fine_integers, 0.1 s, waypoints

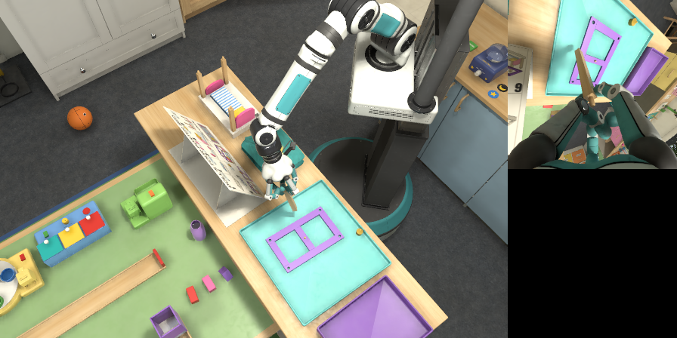R 332 514 226, -33 28 -90, -15 93 34, 39, tips 0 28 100, 13 -2 148, 16 22 108, -16 22 108, -13 -4 147. Base. Camera 279 1146 1518, 11 -47 -87, -98 -18 -3
33164,51427,22576,2904,-27789,-4546,3884,0,2794,9984,1343,-224,14781,1557,2228,10781,-1575,2209,10815,-1316,-380,14719,0,0,0

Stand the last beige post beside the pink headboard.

35360,43784,22989,1009,-28269,-3708,3861,0,2786,9992,904,-189,14580,1552,2228,10791,-1563,2143,10911,-912,-337,14535,-37,8,0
